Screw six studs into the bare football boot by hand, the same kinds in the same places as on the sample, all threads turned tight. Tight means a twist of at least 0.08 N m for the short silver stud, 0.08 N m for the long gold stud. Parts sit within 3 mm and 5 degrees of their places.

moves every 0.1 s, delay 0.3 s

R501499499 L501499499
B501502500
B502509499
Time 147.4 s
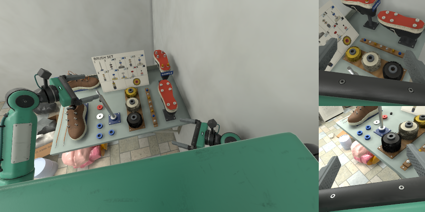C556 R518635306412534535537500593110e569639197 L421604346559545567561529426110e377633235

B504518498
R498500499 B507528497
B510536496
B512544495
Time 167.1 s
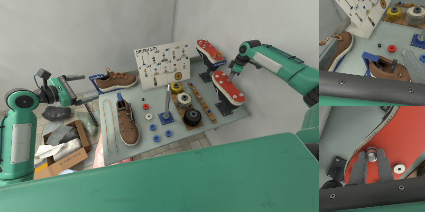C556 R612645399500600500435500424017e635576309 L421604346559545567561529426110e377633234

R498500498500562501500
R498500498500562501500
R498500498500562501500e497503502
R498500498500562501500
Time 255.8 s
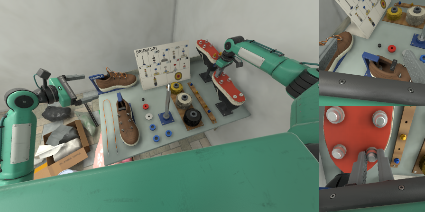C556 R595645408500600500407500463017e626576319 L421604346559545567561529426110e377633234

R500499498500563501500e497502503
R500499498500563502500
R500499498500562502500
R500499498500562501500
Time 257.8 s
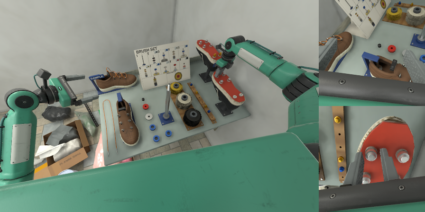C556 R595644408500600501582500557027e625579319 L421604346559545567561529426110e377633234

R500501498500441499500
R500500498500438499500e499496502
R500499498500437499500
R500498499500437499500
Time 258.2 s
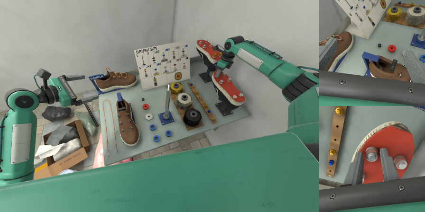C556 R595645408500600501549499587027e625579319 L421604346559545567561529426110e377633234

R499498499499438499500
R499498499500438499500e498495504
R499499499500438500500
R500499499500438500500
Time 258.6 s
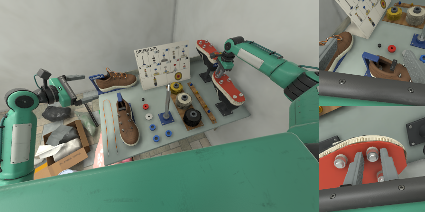C556 R595645408500600500462500592027e625578319 L421604346559545567561529426110e377633234

R499499499500437499500
R500498499500437499500
R500499499500438499500e498496502
R500499499500438499500
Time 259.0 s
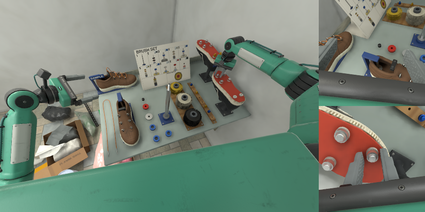C556 R595645408500600500404499528027e626576319 L421604346559545567561529426110e377633234

R499498499500438499500
R499499498500438499500
R500499499500438499500e498497502
R500499499500437499500
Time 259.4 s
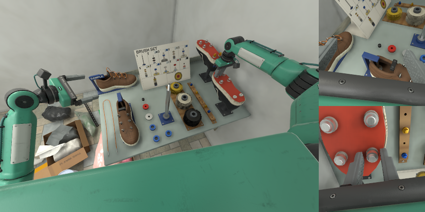C556 R595645408500600500418500443027e626575320 L421604346559545567561529426110e377633234

R500498499501437499500
R499499498500438500500
R500499498500438499500e498497503
R499498499500438499500
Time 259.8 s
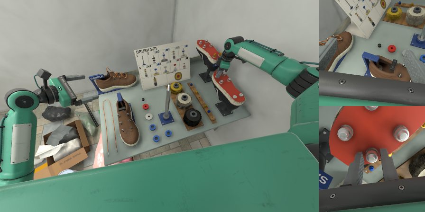C556 R595645408500600500494500400027e626574320 L421604346559545567561529426110e377633234

R499498499501438499500
R499499499500438500500
R500499498500438499500e498497503
R500499499500442499473
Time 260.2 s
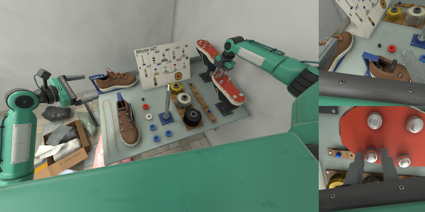C556 R595645408500600500574500433027e626573320 L421604346559545567561529426110e377633234

R500498499501462500500
R499499499500485500500
hold
R500499498500504500500
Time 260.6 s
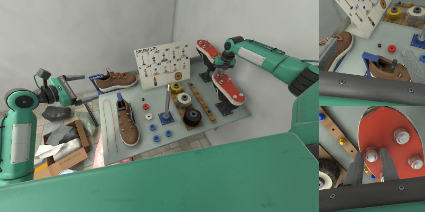C556 R595645408500600500599500510018e626572320 L421604346559545567561529426110e377633234

R500499498500525501500
R500499498500548501500
R500499498500560501500e497502503
R500499498500562501500
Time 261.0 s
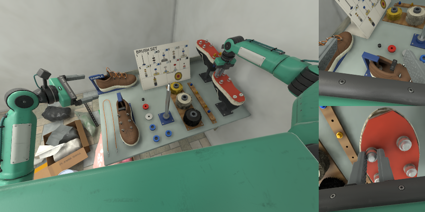C556 R595645408500600500599500511018e626573320 L421604346559545567561529426110e377633234

R500499498500562501500
R500499498500562501500e497503503
R500499498500562501500
R500499498500563501500
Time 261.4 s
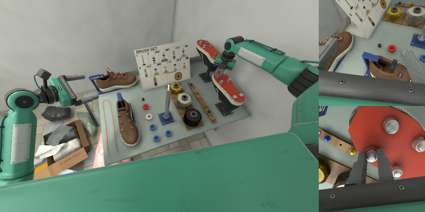C556 R595645408500600500574500432018e626574320 L421604346559545567561529426110e377633234

R500499498500563501500e497502503
R500499498500563501500
R500499498500562501500
R500499498500562501500e497502503
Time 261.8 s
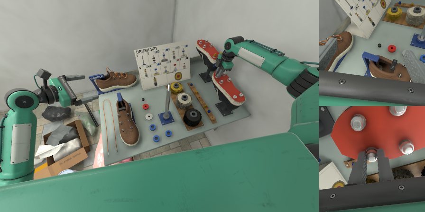C556 R595645408500600500493500400018e626574320 L421604346559545567561529426110e377633234

R500499498500562501500
R500499498500563501500
R500499498499563501500
R500499498500562501500e497502502
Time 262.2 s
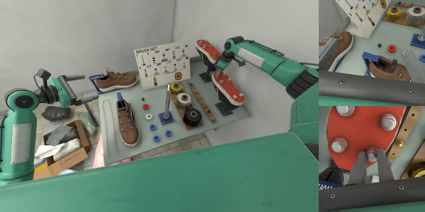C556 R595645408500600501418500443018e626575319 L421604346559545567561529426110e377633234

R500499498500562501500
R500499498500562501500
R500499498500563502500
R500499498500563502500e498502501
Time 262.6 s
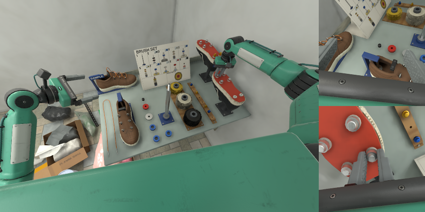C556 R595645408501600500404501528018e626576319 L421604346559545567561529426110e377633234

R500499498500563501500
R500499498500562501500
R500499498500562501500
R500499498500562500500e498501501
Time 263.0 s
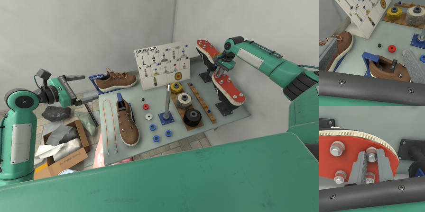C556 R595645408500600500463500593018e625577319 L421604346559545567561529426110e377633234

R500499498500562500500
R500499498500558501500
R500499498500538500500
R500499498500515500500
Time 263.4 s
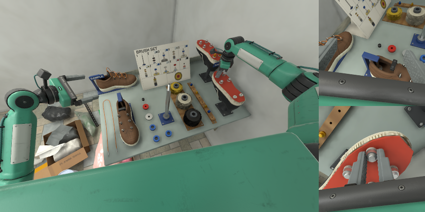C556 R595645408500600500549500587018e625578319 L421604346559545567561529426110e377633234

hold
hold
R500499498500500500510
R500499498500500500509
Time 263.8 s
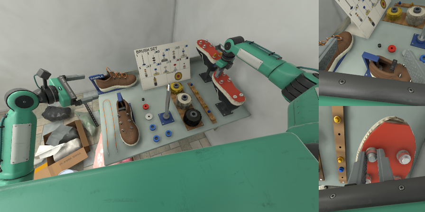C556 R595645408500600500582500557018e625579319 L421604346559545567561529426110e377633234

R500498499
hold
R499498499500495500500
R499499499500475500500
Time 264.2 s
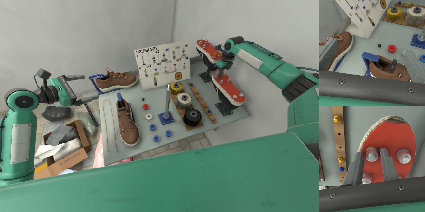C556 R595645408500600500582500557027e625579319 L421604346559545567561529426110e377633234

R500499499500452499500
R500499499500440499500e498495503
R499499499500438499500
R500498499500438500500
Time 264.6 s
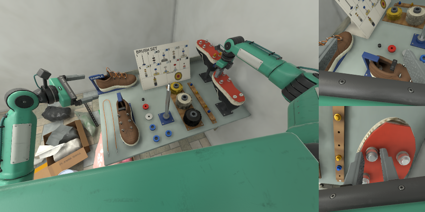C556 R595645408500600500567500575027e625579319 L421604346559545567561529426110e377633234

R500498499500438500500
R500498499500438499500e499495502
R499499499500438499500
R499499499500438499500
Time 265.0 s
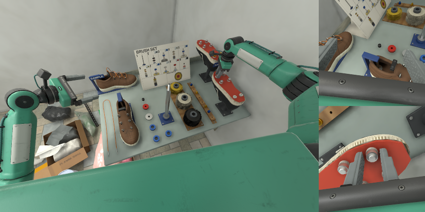C556 R595645408500600500484500599027e625578319 L421604346559545567561529426110e377633234

R499499499500438500500
R500499498500437500500
R500499498500437499500e499496501
R500499499500438499500
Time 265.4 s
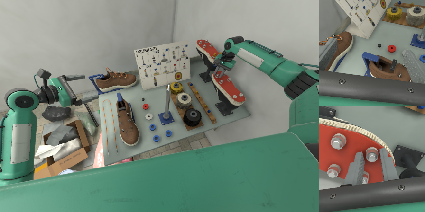C556 R595645408500600500413500549027e625576320 L421604346559545567561529426110e377633234

R499498499500438499500
R499499499500438499500
R499499499501438499500e499497502
R500499499500438499500
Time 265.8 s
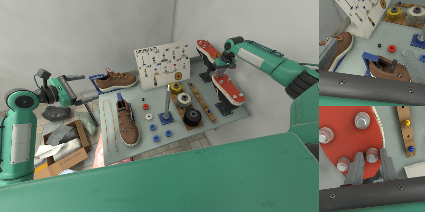C556 R595645408500600500407500462027e625575320 L421604346559545567561529426110e377633234

R500498498500438499500
R499498498500437499500
R500499499500437499500e498497502
R500499499500438499500
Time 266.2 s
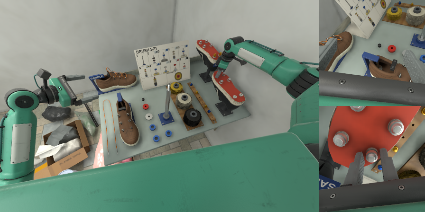C556 R595645408500600500471500404027e626574320 L421604346559545567561529426110e377633234

R500498499500438500500
R499499498500438500500
R500499499500438499500e498496502
R500499499501438499500
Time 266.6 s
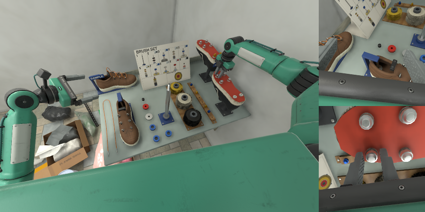C556 R595645408500600500557500418027e626574320 L421604346559545567561529426110e377633234

R500498499501441499473
R499499498500462500500
hold
R500499499500498500500
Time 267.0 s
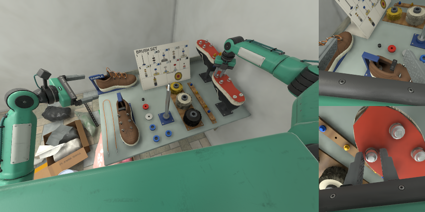C556 R595645408500600500600500493027e626572320 L421604346559545567561529426110e377633234

R500499499500504500500
R500499499500525500500
R500499499500548500500e497500503
R500499499500560501500
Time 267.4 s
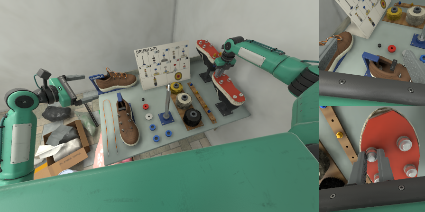C556 R595645408500600500599500516018e626573320 L421604346559545567561529426110e377633234

R500499499500562501500
R500499499500562501500
R500499499500562501500e497502502
R500499499500563501500
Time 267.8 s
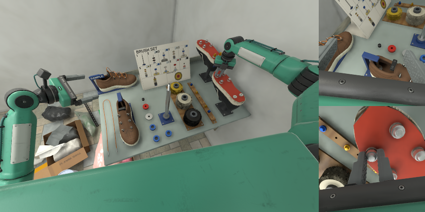C556 R595645408500600500587500450018e626573320 L421604346559545567561529426110e377633234

R500499499500563501500
R500499499500562500500e497502502
R501499498500562500500
R501499498500562501500
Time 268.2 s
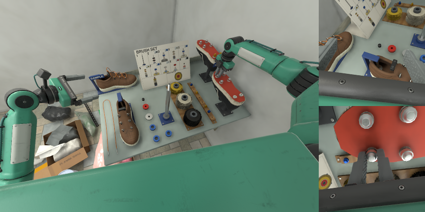C556 R595645408500600500515500401018e626574320 L421604346559545567561529426110e377633234

R501499498500562501500
R500499498500563501500e498500502
R500499498500563500500
R500499498500562501500
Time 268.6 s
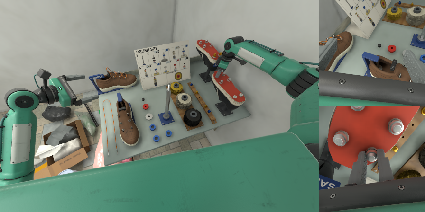C556 R595645408500600500433500426018e626575319 L421604346560545567561529426110e377633234

R500499498500562501500
R500499498500563501500
R500499498500562501500e497502502
R500499498500562501500
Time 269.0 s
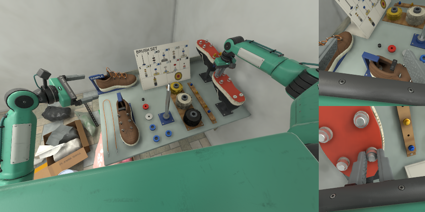C556 R595645408500600501400500506018e626576319 L421604346559545567561529426110e377633234

R500499498500562501500
R500499498500563502500
R500499498501563502500e499502501
R500499498501562501500
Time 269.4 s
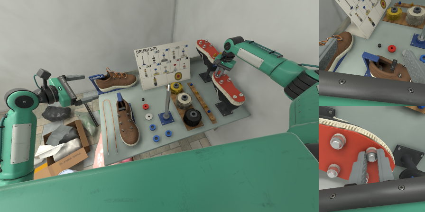C556 R595645408501600500443500582018e625577319 L421604346559545567561529426110e377633234

R500499499500562500500
R500499499500562501500
R500499499500558501500e497502502
R500499499500538500500
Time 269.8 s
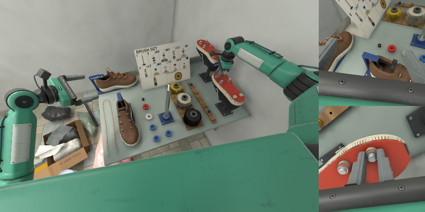C556 R595645408500600500528500596018e625578319 L421604346559545567561529426110e377633234

R500499499500515500500
hold
hold
R500499499500500500510
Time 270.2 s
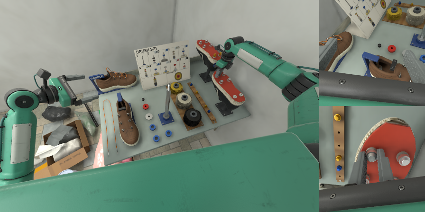C556 R595645408500600500582500558018e625579319 L421604346559545567561529426110e377633234

R500499499500500500509
hold
hold
R499498499501488500500
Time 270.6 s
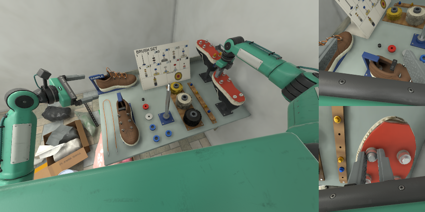C556 R595645408500600500582500557028e625579319 L421604346559545567561529426110e377633234

R499498498501466499500
R500499498500450499500
R500499499500444499500
R500499499500444500500e498496504
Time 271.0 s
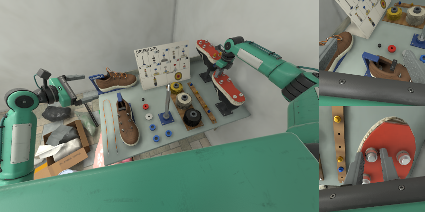C556 R595645408500600500574500567027e625579319 L421604346559545567561529426110e377633234

R500498499500444499500
R500498499500443499500
R499498499500443499500
R499499499500444500500e498497503
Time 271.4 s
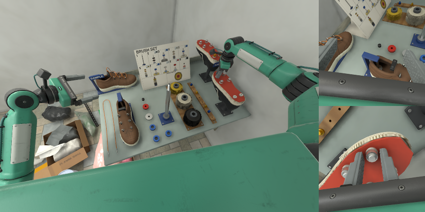C556 R595645408500600500505500600027e625577319 L421604346559545567561529426110e377633234

R499499499500444500500
R500499498500443499500
R500499498500443499500
R500499499500456499473
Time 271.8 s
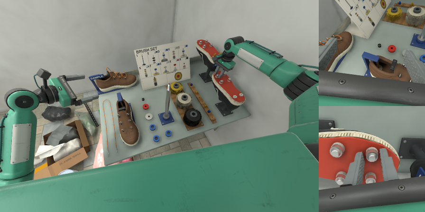C556 R595645408500600500430500572027e626576319 L421604346559545567561529426110e377633234

R499499499500478500500
R499498499500494500500
hold
R500498499500512500500e498497502
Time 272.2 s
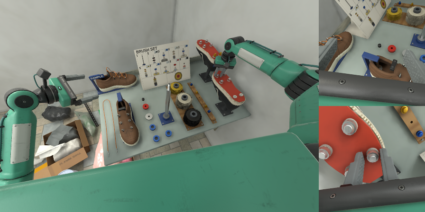C556 R595645408500600500401500511018e625576320 L421604346559545567561529426110e377633234

R500498499500534500500
R500498499500550500500
R500498499500556501500
R500498499501556501500e498502501
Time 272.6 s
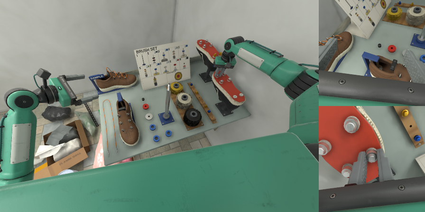C556 R595645408500600500402500521017e625576320 L421604346559545567561529426110e377633234

R500498498501557501500
R500498498501557501500
R500498498500556501500
R500498498500556501500e498501502
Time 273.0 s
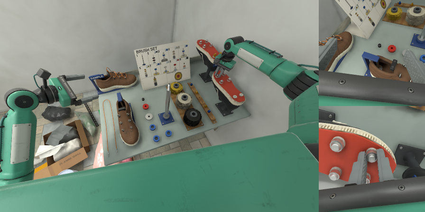C556 R595645408500600500446500584017e625577319 L421604346559545567561529426110e377633234

R500498498500557501500
R500498498500557500500
R500498499500557500500
R500499499500545500500
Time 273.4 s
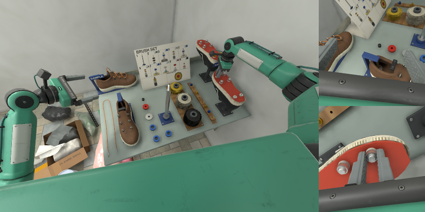C556 R595645408500600500524500597018e625578319 L421604346559545567561529426110e377633234

R500499499501524500500
hold
hold
hold
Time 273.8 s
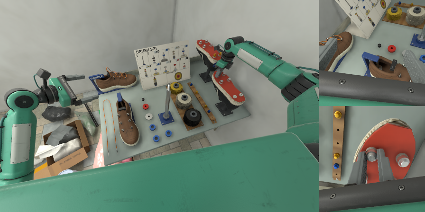C556 R595645408500600500581500559018e625580319 L421604346559545567561529426110e377633234

R500499499500500500510
R500499499500500500509
hold
hold
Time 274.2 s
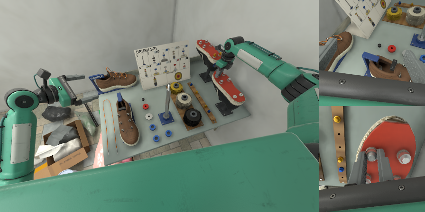C556 R595645408500600500582500557019e625580319 L421604346559545567561529426110e377633234

R499491499e499494503
R499477499
R496473497500491500500
R490482495500473500500
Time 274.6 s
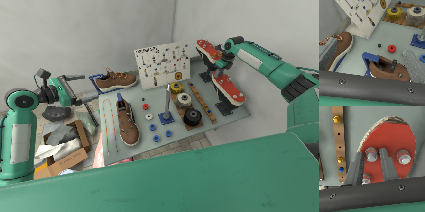C556 R595644408500600500582500557027e625579319 L421604346559545567561529426110e377633234

R479493491500460499500
R468498488500455499500
R461500486500455500500e495501504
R459502486500455500500e492499508
